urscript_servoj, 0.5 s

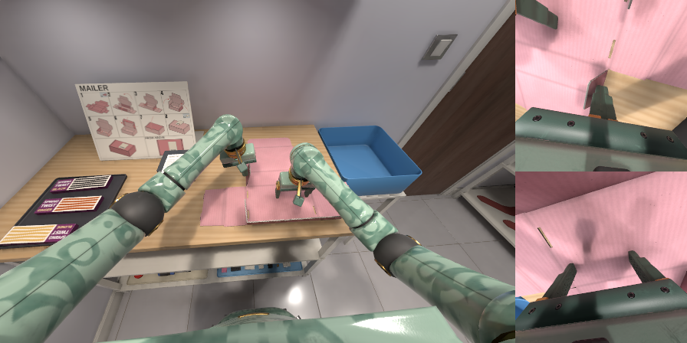R joints 35 18 -35 99 76 -133 88, 478 -159 16, 15 0 -99, 3 100 0, 95. L joints 60 0 -48 62 78 -112 79, 563 7 54, 8 -17 -98, 0 99 -17, 0. Torso joints 360. Base. Head -5 49. Camera 134 -6 544, 66 -5 -75, -8 -100 0
servoj([0.6083, 0.3111, -0.6109, 1.7290, 1.3204, -2.3224, 1.5392]) # right
rq_move(34) # right
servoj([1.0465, -0.0036, -0.8303, 1.0736, 1.3638, -1.9502, 1.3780]) # left
rq_move(255) # left
set_torso([0.360])
set_base([0.000, 0.000, 0.0000])
set_head([-0.0812, 0.8506])

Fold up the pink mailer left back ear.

servoj([0.5980, 0.4007, -0.5542, 1.8420, 1.4834, -2.4062, 1.4147]) # right
rq_move(112) # right
servoj([1.0766, -0.1456, -0.8895, 0.8395, 1.2378, -1.7886, 1.2979]) # left
set_base([0.000, 0.000, 0.0002])
